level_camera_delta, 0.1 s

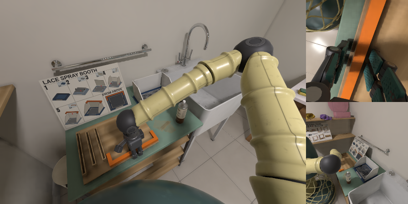R -88 573 268, 0 100 1, -52 0 85, 40. Base. Camera 599, 0 68 73, 100 0 0

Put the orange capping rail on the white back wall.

R500500500500499500460 B500500500
